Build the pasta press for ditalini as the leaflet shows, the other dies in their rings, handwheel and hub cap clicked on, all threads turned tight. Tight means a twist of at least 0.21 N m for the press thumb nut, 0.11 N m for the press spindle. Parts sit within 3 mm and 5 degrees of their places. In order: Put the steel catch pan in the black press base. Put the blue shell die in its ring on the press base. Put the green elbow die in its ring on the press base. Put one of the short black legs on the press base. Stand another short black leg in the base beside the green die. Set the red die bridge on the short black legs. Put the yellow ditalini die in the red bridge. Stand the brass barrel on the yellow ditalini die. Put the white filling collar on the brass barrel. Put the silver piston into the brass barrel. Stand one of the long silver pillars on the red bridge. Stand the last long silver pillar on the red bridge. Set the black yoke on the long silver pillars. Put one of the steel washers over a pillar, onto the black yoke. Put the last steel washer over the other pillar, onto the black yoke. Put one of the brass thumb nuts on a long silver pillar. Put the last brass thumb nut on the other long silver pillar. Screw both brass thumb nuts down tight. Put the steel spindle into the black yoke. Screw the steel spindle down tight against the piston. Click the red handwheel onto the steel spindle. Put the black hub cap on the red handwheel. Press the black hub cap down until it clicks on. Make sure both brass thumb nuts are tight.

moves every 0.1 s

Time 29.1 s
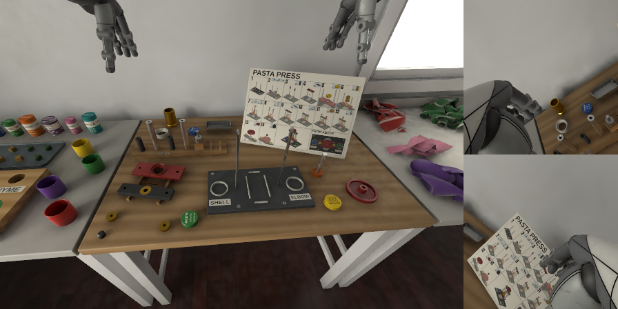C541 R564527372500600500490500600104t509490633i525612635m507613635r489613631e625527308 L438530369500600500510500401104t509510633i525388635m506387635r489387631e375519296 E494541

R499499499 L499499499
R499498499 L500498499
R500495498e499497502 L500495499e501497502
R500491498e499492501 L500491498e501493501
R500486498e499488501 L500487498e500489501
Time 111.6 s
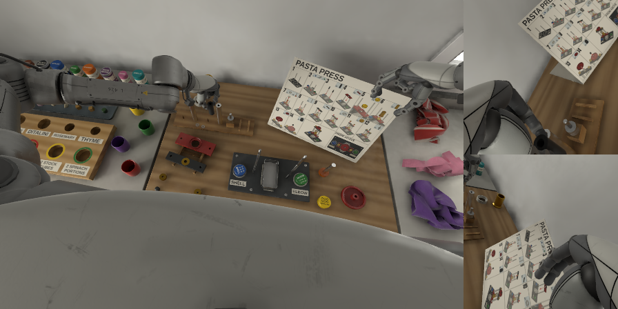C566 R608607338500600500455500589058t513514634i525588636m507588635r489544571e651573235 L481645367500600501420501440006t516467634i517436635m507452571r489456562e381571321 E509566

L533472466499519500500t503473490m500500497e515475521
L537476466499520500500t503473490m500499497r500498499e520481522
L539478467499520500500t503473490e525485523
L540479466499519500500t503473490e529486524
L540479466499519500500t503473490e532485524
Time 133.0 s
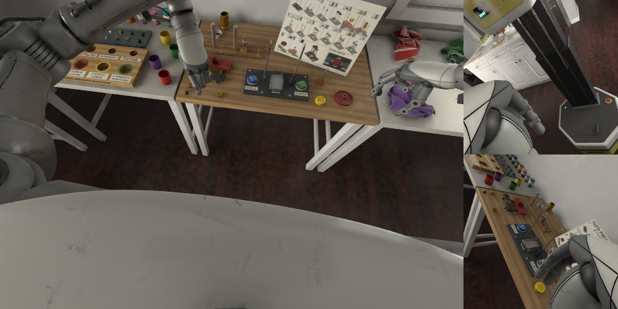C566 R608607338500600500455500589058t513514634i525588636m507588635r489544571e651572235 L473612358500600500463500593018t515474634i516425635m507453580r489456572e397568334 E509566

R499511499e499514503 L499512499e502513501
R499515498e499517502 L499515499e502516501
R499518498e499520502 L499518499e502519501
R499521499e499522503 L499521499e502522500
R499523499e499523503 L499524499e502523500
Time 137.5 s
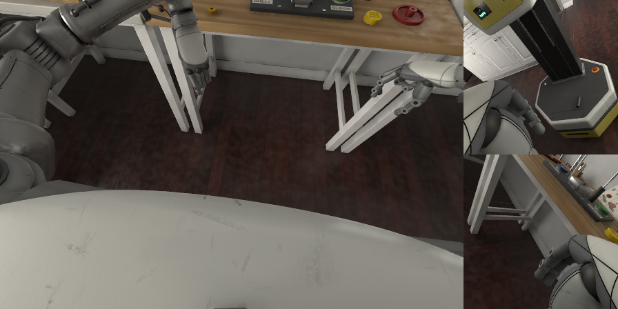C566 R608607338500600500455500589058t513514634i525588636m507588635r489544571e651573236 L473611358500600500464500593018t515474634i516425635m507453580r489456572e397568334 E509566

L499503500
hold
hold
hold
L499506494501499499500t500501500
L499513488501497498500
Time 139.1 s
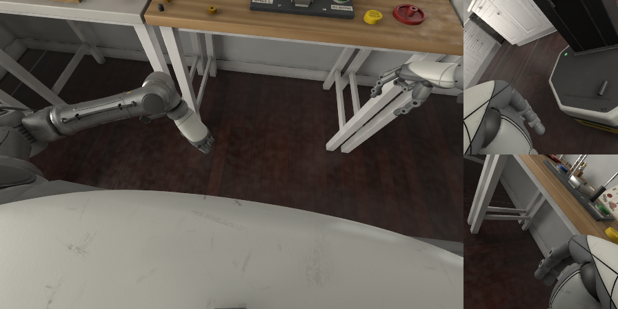C566 R608607338500600500455500589058t513514634i525588636m507588635r489544571e651573236 L473652324512598514430498571019t514475634i516425635m507453580r489456572e374594300 E509566

L501537462504490496500
L501536461504491496500
L502534460505491496500
L502533460505491497500
R500499499 L503532460505492497500
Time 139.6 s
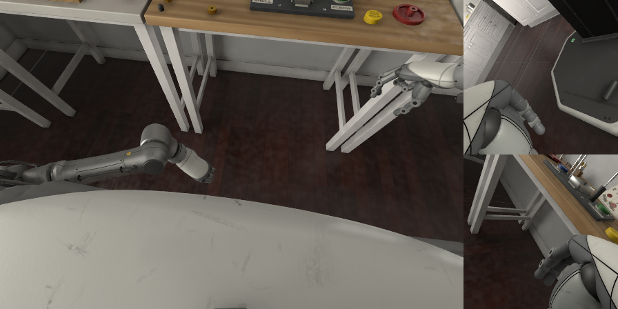C566 R608607338500600500455500589058t513514634i525588636m507588635r489544571e651573236 L474670304515596523418499558019t514475634i516425635m507453580r489456572e371607273 E509566

L503531459505493497500e505521439
L503529458505494497500e507518437
L503528458505494498500e509513438
L504528459505494498500e512509438
L504528458505494498500
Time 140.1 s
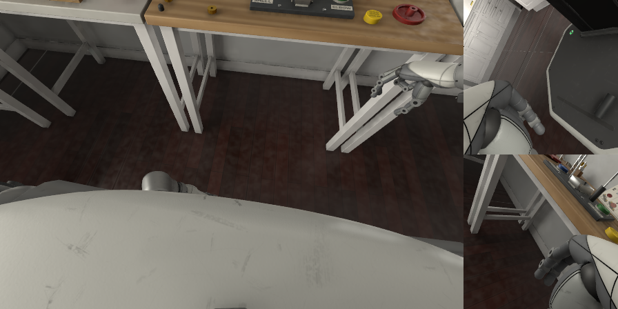C566 R608607339500600500455500589058t513514634i525588636m507588635r489544571e651573236 L476686283517593533412499547019t514475634i516425635m507453580r489456572e375615241 E509566

L504527458505494498500
L505527458505494497500
L505527458505494497500
L504527459505494498500
L503526460505494498500
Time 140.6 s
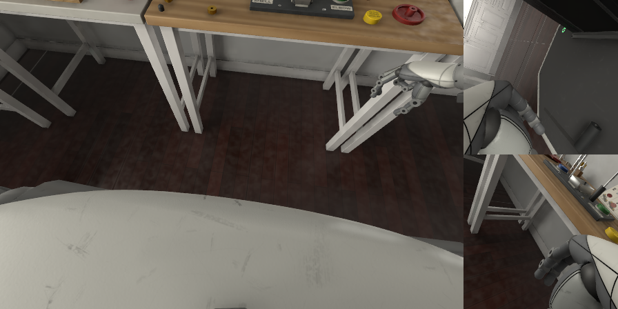C566 R608607339500600500455500589058t513514634i525588636m507588635r489544571e651573237 L479700262516589543407499537019t514475634i516425635m507453580r489456572e384614211 E509566

L503524463504495498500
L502518472503496499500
L501511483502497499500
L500505492
hold
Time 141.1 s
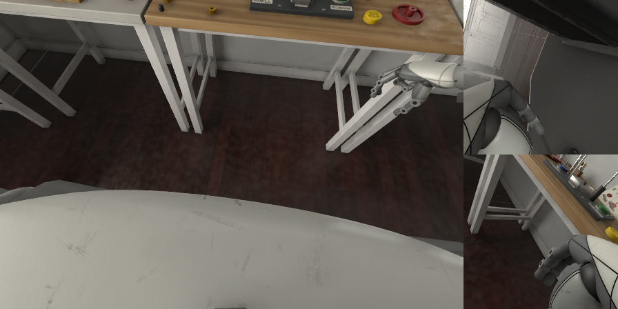C566 R608607339500600500455500589058t513514634i525588636m507588635r489544571e651573237 L480709249516586548405500531019t514475634i516425635m507453580r489456572e392612197 E509566

L500500500
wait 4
L500500501
hold
L500500500
hold
hold
L500503501
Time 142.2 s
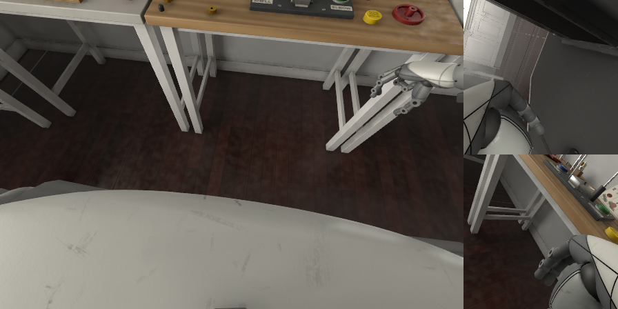C566 R608607339500600500455500589058t513514634i525588636m507588635r489544571e651573237 L480709250516586548405500531019t514475634i516425635m507453580r489456572e392612198 E509566

L500507503500501500500
L501514506
L501520508500501500500
L502523509500501500500
L502523510500501500500
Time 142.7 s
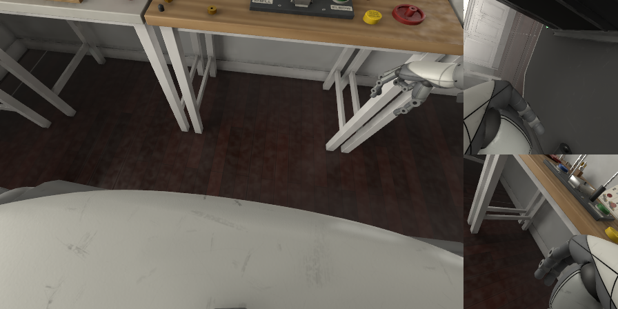C566 R608607339500600500455500589058t513514634i525588636m507588635r489544571e651573237 L481717253516586548405500532019t514475634i516425635m507453580r489456572e394617204 E509566

L502520510500501500500
L502517508
L501512506
L501507504t500498500i500502500
L500504502t501495500i500505500
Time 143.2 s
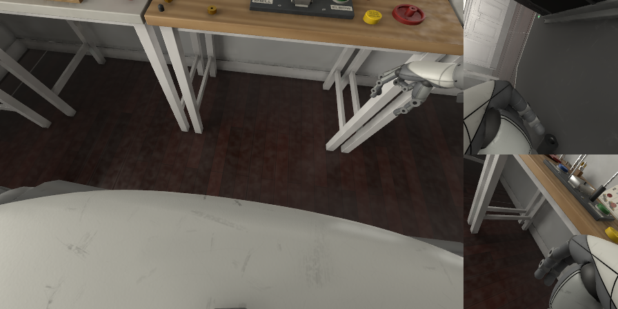C566 R608607339500600500455500589058t513514634i525588636m507588635r489544571e651573237 L482725257516586548406500533019t514474634i516425635m507453580r489456572e396622211 E509566

L500503501i500505500
Lt501496500i500505500
Lt501496500i500505500
Li500505500
Lt500496500i500506500
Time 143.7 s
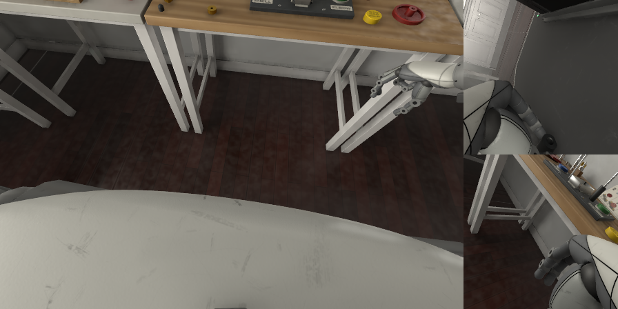C566 R608607339500600500455500589058t513514634i525588636m507588635r489544571e651573237 L482726257516587547406500533009t516468634i517432636m507453580r489456572e397623211 E509566

Lt501496500i500501500
Lt500495499i501507498r500500499
Lt501485495i503517494m500500497r500500497
L500497500t503475490i505527488
L500494500t503473489i505527488m500500496r500500497
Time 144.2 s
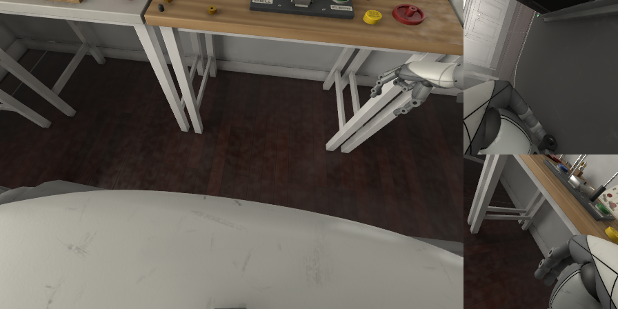C566 R608607339500600500455500589058t513514634i525588636m507588635r489544571e651573237 L482726257516587547406500533005t516466634i517435635m507453578r489456569e397623211 E509566

L499489500t503472489i505527488m500500497r500500497
L499486500t502478492i504521492m500500497r500500497e496494492
L500488500t500486496i502513496m500500497r500500497e497495493
L500492499t500490497i500509497m500500497r500499497e498497496
Lt501487496i499513495m500500497r500499497e499498498
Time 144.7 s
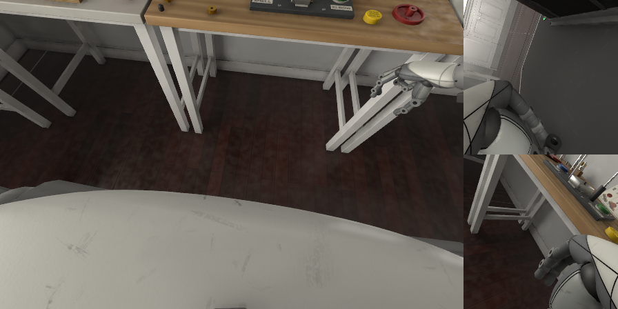C566 R608607339500600500455500589058t513514634i525588636m507588635r489544571e651573237 L482720257516587547406500533002t516464633i518438635m507452573r489456565e395620209 E509566

L499498500t501484495i502516494m500500497r500499497
Lt502481493i504519492m500500497r500499497
Lt501485494i503515493m500500497
Lt499507503i498493503m500501510r500502510
Lt499504503i497496503
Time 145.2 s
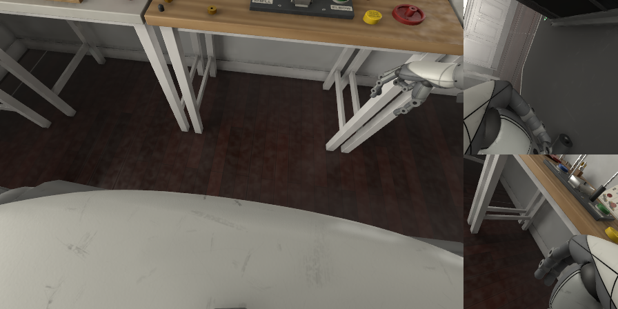C566 R608607339500600500455500589058t513514634i525588636m507588635r489544571e651573237 L482720257516587547406500533000t518457632i520445633m507453571r489456563e395620208 E509566

Lt499502502i497498502
Lt501497501i500503501
Lt501495500i501504500
L500500500e495501509
Lt501495498i501507498r500500499e493502511
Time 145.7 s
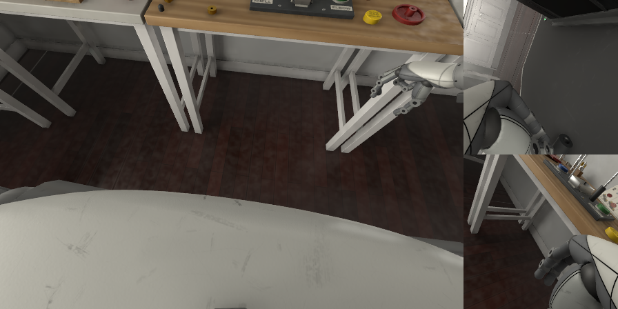C566 R608607339500600500455500589058t513514634i525588636m507588635r489544571e651573237 L482720258516587547406500533000t517457635i518443636m507453580r489457572e394621210 E509566

Lt502484494i503518493m500500497r500500497
Lt501489496i502512495m500500496
Lt500496499i498505498r500500497
Lm500500497r500500497
Lt501497499i499504499m500500497r500500497e495501509
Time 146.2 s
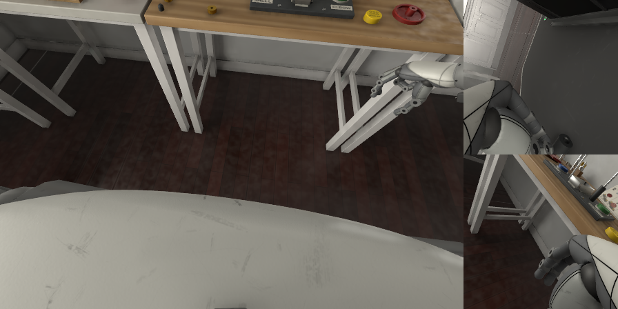C566 R608607339500600500455500589058t513514634i525588636m507588635r489544571e651573237 L482720257516587547406500533000t517457634i518445636m507453576r489457568e393621211 E509566

Lr500499498e492502515
Lm500499498e492502515
Lm500499499r500499499e494502514
Le495501513
Lt501497499e496501512
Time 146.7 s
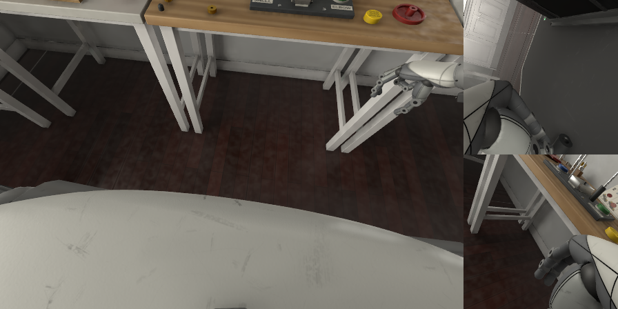C566 R608607339500600500455500589058t513514634i525588636m507588635r489544571e651573237 L482720258516587548406499533000t517457634i518445636m507452573r489456565e390621218 E509566

Lm500500501e496502511
Li501504499e496502511
hold
L500499500499499500500t500499499i500501499r500500501e497500509
L500498500498497500500t498512501i498487503m500500502r500500503e497500507
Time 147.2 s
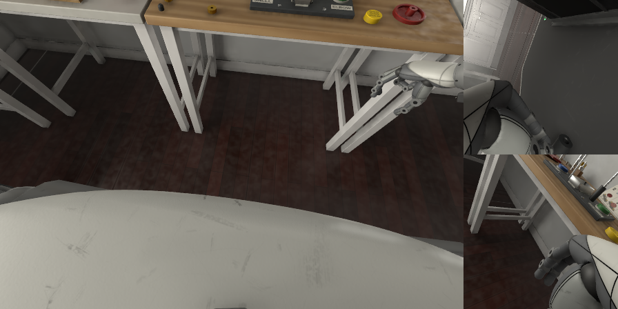C566 R608607339500600500455500589058t513514634i525588636m507588635r489544571e651573237 L482720257516587547405499532000t517458634i519445635m507452574r489456565e388622223 E509566

L500496500497494500500t495529500i497468502m500501505r500501505e498500504
L501493500496490500500t494534499i498459500m500500506r500501505e498499500
L501492501494487501500e499499497
L501492501493485500500e502499492
L501494501493484499500
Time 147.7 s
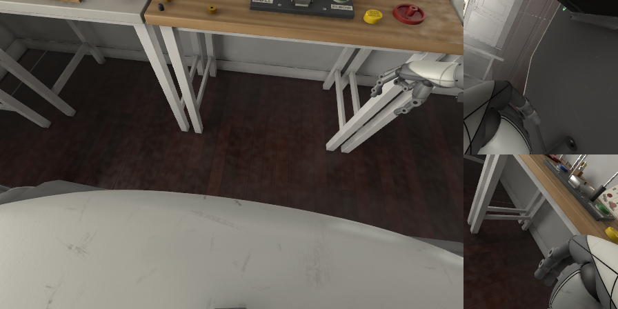C566 R608606339500600500455500589058t513514634i525588636m507588635r489544571e651573237 L482717258506591541401501514048t511493634i516405636m507453580r489457571e387621223 E509566

L500496502493484498500t500501500
L500498502493485497500
L499499503494486496500i500501500
L500499503494485496500
L500499503494485496500
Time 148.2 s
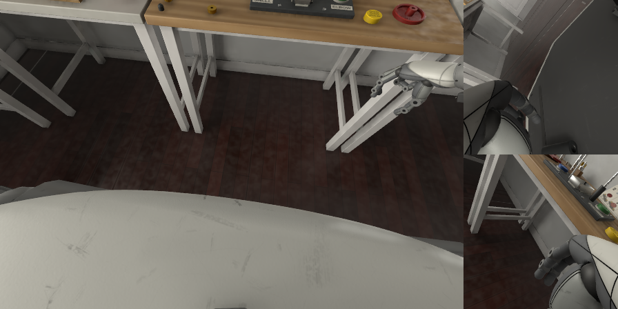C566 R608607339500600500455500589058t513514634i525588636m507588635r489544571e651573237 L482716259502596529401506485050t511494634i516404636m507453580r489457571e392621213 E509566

L500500503495485496500
L499500503494486496500
L499500503494486496500
L499500503494485496500
L499500502494485496500
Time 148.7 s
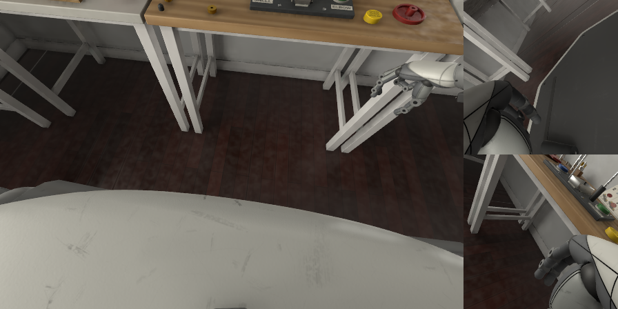C566 R608607339500600500455500589058t513514634i525588636m507588635r489544571e651573237 L482716260502598518410510458050t511494634i516405636m507453580r489457571e400620202 E509566

L499500502494485496500
L499500503494485496500
L499500503494485496500
L499499503494486496500
L499499503494486496500
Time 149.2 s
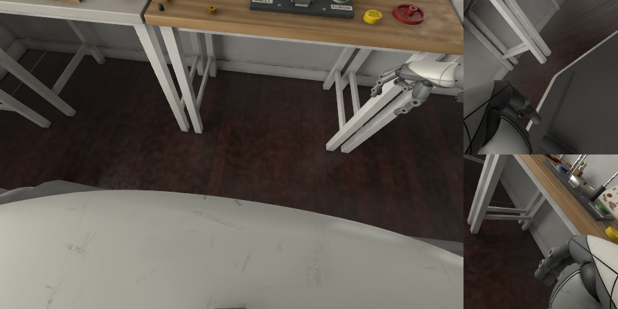C566 R608607339500600500455500589058t513514634i525588636m507588635r489544571e651573237 L482716261507600507426510434050t511494634i516405636m507453580r489457571e408619194 E509566

L500500503494485496500
L499500503494485496500
L499500503494486496500
L499500503493486496500
L499500503493485496500
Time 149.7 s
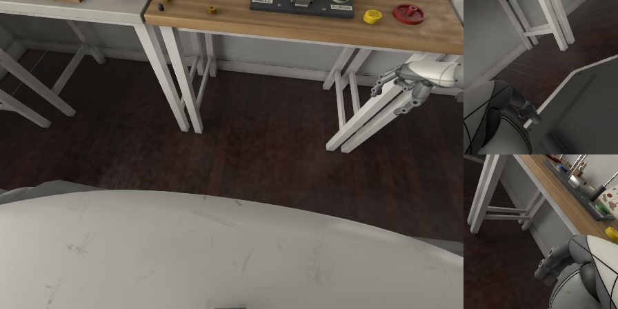C566 R608606339500600500455500589058t513514634i525588636m507588635r489544571e651573237 L482716262514599498447505415050t511494634i516405636m507453580r489457571e416618189 E509566

L499500503494486497500
L498500501495488497500
L499500501497491498500
L499500501498495499500
hold
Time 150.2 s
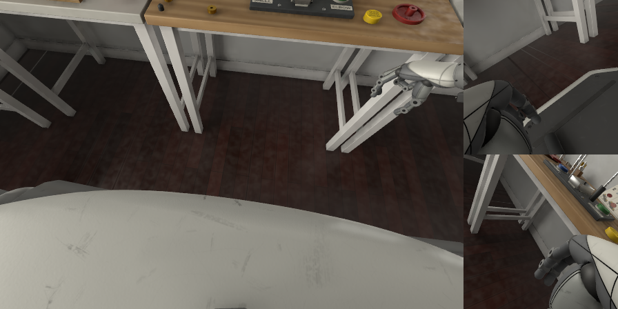C566 R608606339500600500455500589058t513514634i525588636m507588635r489544571e651573237 L482716263519598493464500407050t511494634i516405636m507453580r489457571e423617186 E509566

hold
Le498500501
Le490502505
Le481504511
Le475505516
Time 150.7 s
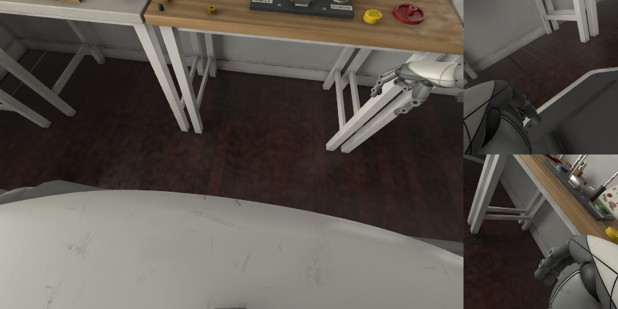C566 R608606339500600500455500589058t513514634i525588636m507588635r489544571e651573237 L482716263519598492465500406050t511494634i516405636m507453580r489457571e419618188 E509566

Le471505520
L500500500e469505525
Le467506530
Le466506535
L500501500500499499500e473506533
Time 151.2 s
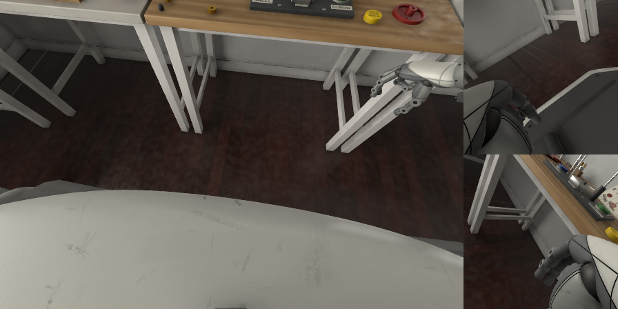C566 R608607339500600500455500589058t513514634i525588636m507588635r489544571e651573237 L482717263519598493465500406050t511494634i516405636m507453580r489457571e403621202 E509566

L501505499501496499500e494504513
L503510498501494499500e513503494
L504514497501493499500
L504516497501495499500
L503513498500497500500
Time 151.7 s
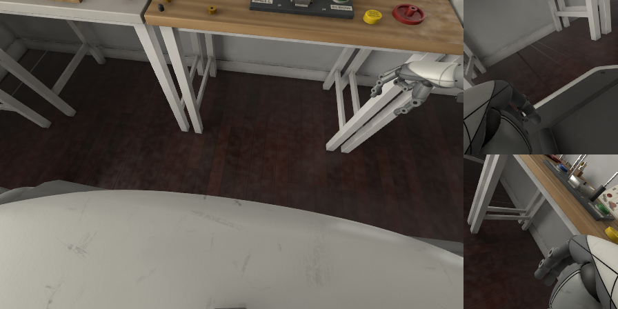C566 R608607339500600500455500589058t513514634i525588636m507588635r489544571e651573237 L483722263521598497473502404049t511494634i516405636m507452580r489457571e407623202 E509566

L501509499500499500500t501497501i500501500
L501505500t501494501i500504500
L500503500t501495500
L500501500i500504500
Lt501498500i500504500
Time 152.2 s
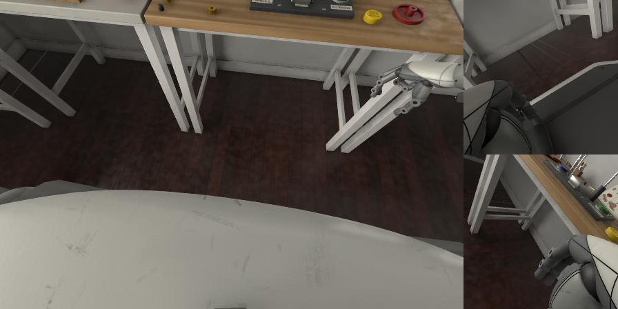C566 R608607339500600500455500589058t513514634i525588636m507588635r489544571e651573237 L484725262521598497474502403042t512489634i517409636m507452580r489457571e409625203 E509566

Lt501497500i500504500
Li500504500
Li500505500
Lt501498500i500499500
Lt500498500i500503500
Lt500491499i500510499m500500497r500500498
Lt500485499i501517498r500500497
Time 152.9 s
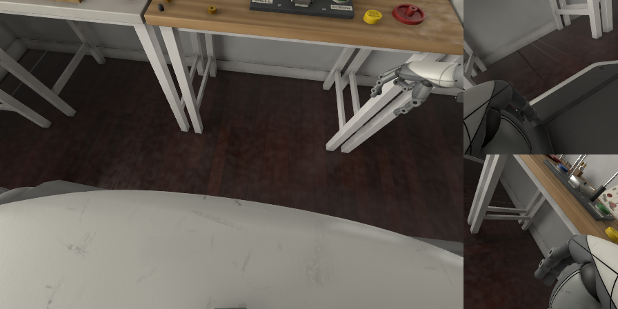C566 R608607339500600500455500589058t513514634i525588636m507588635r489544571e651573237 L484725262521598497474502403036t513486634i516414636m507452578r489457570e409625203 E509566

Lt501484498i502517497m500500496r500500497
Lt501482498i502518497m500500497r500500497
Lt501482498m500500497r500500497
Lt501482498m500500497r500500497
Lt501482497i501515498m500500497r500499497
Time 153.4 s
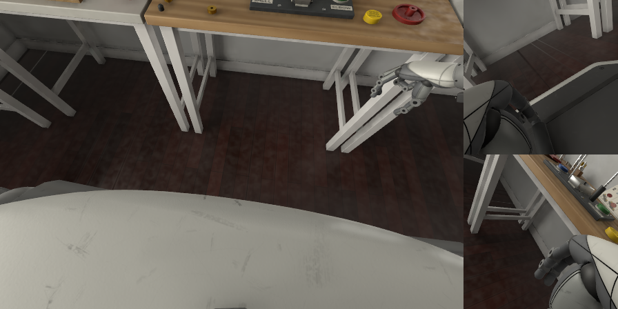C566 R608607339500600500455500589058t513514634i525588636m507588635r489544571e651573237 L484725262521598497474502403034t513485634i517417635m507452573r489457565e409625203 E509566

L500498500t501482497m500500497r500499497
L500495500t501482497m500500497r500499497
L499491499t500483498i501516498m500500497
L499487499t500484498m500500497r500499498
L499486499t500484498m500499498
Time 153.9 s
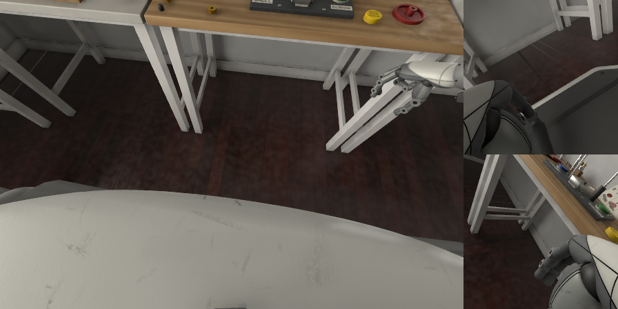C566 R608607339500600500455500589058t513514634i525588636m507588635r489544571e651573237 L484721262520598497474502403034t513484634i516416635m507452569r489455561e408623201 E509566

L500488500t501483498r500498499
L501491500t501483498m500499499
L500494500t500483498
Lt500483498
Lt500483498
Lt500483497
Lt500483497
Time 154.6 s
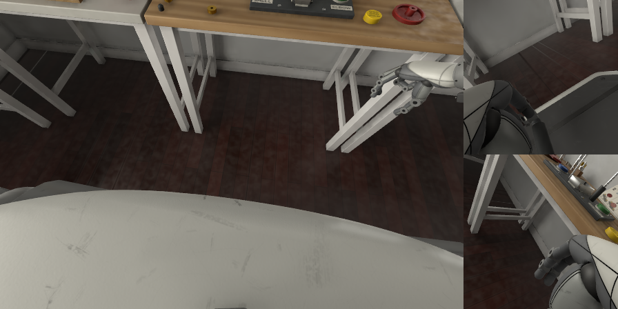C566 R608607339500600500455500589058t513514634i525588636m507588635r489544571e651573237 L484718262521598497474502403034t513484634i516416635m507451567r489453560e407622200 E509566

L500498500t500483497
L500494500t500483498
L499488500t500483498
L499478501t500483498
L500471506500499501500t500483498e487495501
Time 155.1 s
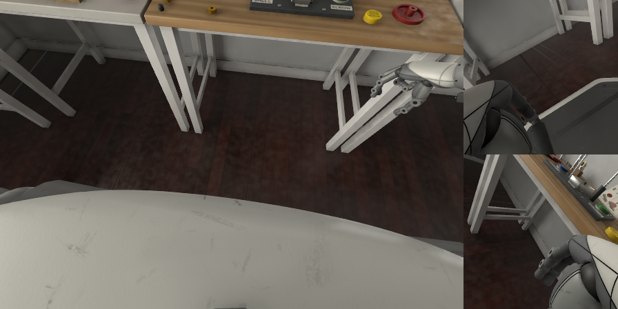C566 R608607339500600500455500589058t513514634i525588636m507588635r489544571e651573237 L484711263520598496474502403034t513484634i516416635m507451567r489453560e404620199 E509566

L501467515500498502500t500483498e488499507
L501466523500498503500t500483497e491502512
L501466528501498503500t500483497e495506515
L501466531501497504500t500483497e498509517
L501465533500497504500t499483498
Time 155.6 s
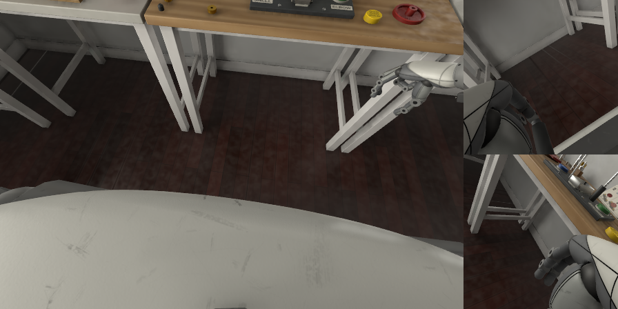C566 R608607339500600500455500589058t513514634i525588636m507588635r489544571e651573237 L484693277515599498479501402034t513484634i516416635m507451567r489453560e400622206 E509566

L501465533500497504500t499483498
L500465534501497504500t499483498
L501466533501497504500t499483498
L501466533501497504500t499483497e515516525
L501465533501497504500t499483497e517517528
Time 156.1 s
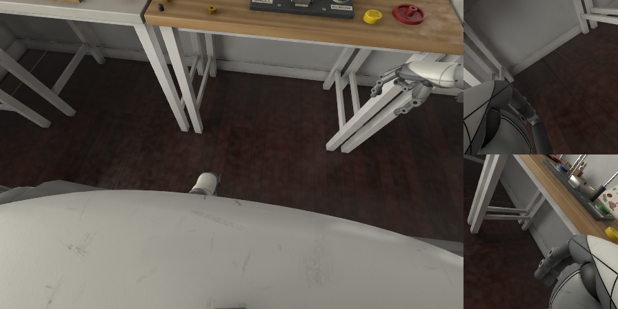C566 R608607339500600500455500589058t513514634i525588636m507588635r489544571e651573237 L485675295508600499484500401034t513484634i516416635m507451567r489453560e405629217 E509566

L501465533501497504500t499483497e520517530
L501465532500497505500t499483498e523517532
L500467531500497504500t499483498e524516534
L501471528501498503500t499483498e522513532
L500479520501498503500t499483497e517509524
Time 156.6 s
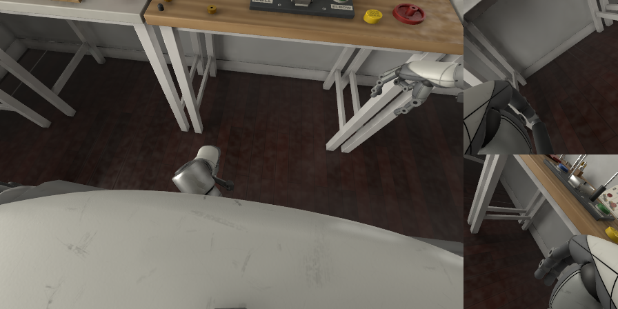C566 R608607339500600500455500589058t513514634i525588636m507588635r489544571e651573236 L485658311501600500489500401034t513484634i516416635m507451567r489453560e416637233 E509566

L500487511t499483497
L500494505t499483497
Lt498483498i502516498
Lt498483498
Lt498483498
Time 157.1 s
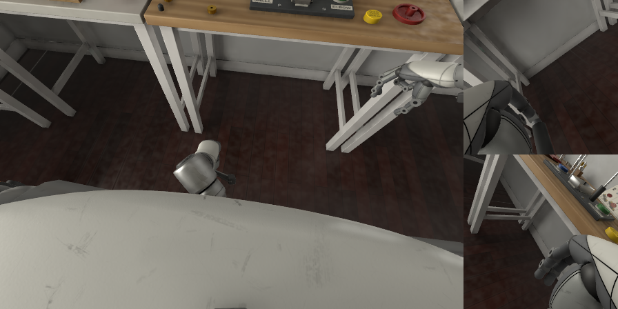C566 R608607339500600500455500589058t513514634i525588636m507588635r489544571e651573236 L485656313500600500490500401034t513484634i517416635m507451567r489453560e419639237 E509566

L499499499t498483497
R499497499 L499497499t498483497
R499494499e500495500 L499494499t498483497e501495501
R499490499e500491500 L500490500t498483497e501490501
R499486500e499488500 L500487500t498483497e500486501
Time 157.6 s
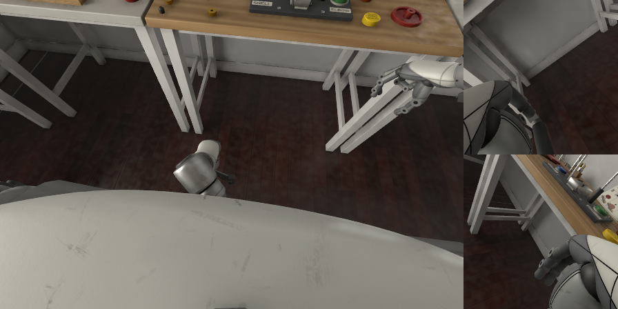C566 R608606338500600500455500589058t513514634i525588636m507588635r489544571e651574236 L485656313500600500490500401034t513484634i517416635m507451567r489453560e419639237 E509566

R499484500e500485501 L499485499t498483497e500484501
R499481499e500482500 L499482499t498483498e500482500
R499478499e500480500 L499479500t498483498e502480501
R499475499e500478501 L499475500t498483498e503480502
R499474499e501477501 L499474499t498483497e503480502
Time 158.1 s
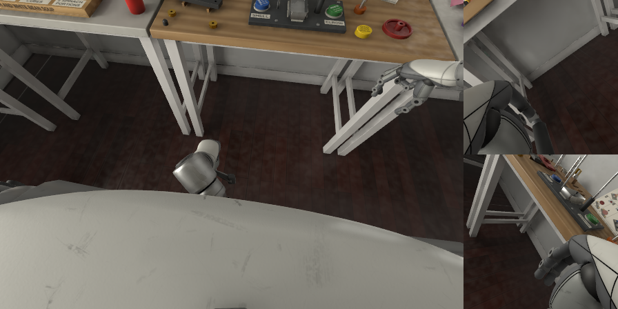C566 R608605338500600500455500589058t513514634i525588636m507588635r489544571e651574237 L485655313500600500490500401034t513484634i517416635m507451567r489453560e419640237 E509566

R499475499e500478501 L499476499t498483497e502480502
R499478500e500480501 L500479500t498483497e501480501
R499478500e500479501 L500479500t498483497e501480502
R499479499e500480500 L499480499t498483497e501480501
R499479499e500481500 L499480499t498483498e501480500
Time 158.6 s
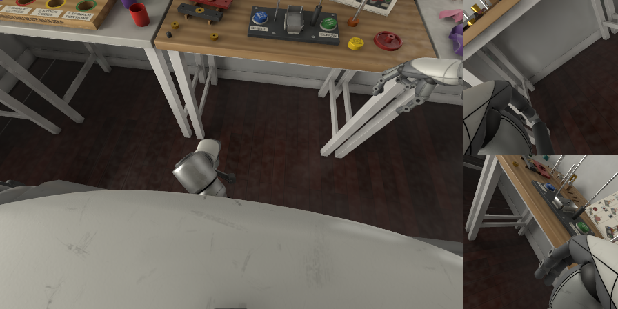C566 R608605338500600500455500589058t513514634i525588636m507588635r489544571e651573237 L485654313500600500490500401034t513484634i517416635m507451567r489453560e420640237 E509566

R499480499e499482500 L499480499t498483498e500480500
R499479500e500480501 L499479500t498483498e501480501
R499479499e500480500 L499480500t498483497e501480501
R499479499e500481500 L499480499t498483497e500480501
R499480499e500481500 L499480499t498483497e500480501
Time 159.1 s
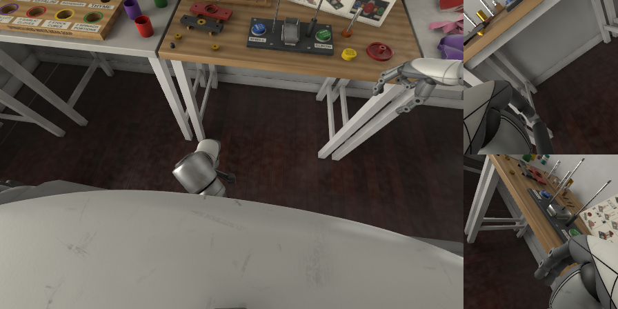C566 R608605338500600500455500589058t513514634i525588636m507588635r489544571e651573237 L485654313500600500490500401034t513484634i517416635m507451567r489453560e420640237 E509566

R499478499e500480501 L499479499t498483497e501480501
R499478499e500480501 L499479500t498483497e502480501
R499479499e500480501 L499479500t498483498e502480501
R499479499e500480501 L500479499t498483498e501480501
R499479500e500480501 L500479499t498483498e501480501
